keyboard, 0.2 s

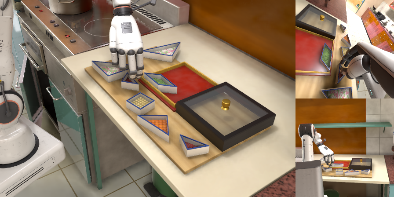R -45 620 1003, 0 100 6, 18 6 -98, 11, tips 22 50 176, 33 83 178, 9 83 178, -14 57 94, -30 56 84. Base. Camera 709, 0 59 81, 100 -1 0

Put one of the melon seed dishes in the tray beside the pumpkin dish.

> a8 s1 e8
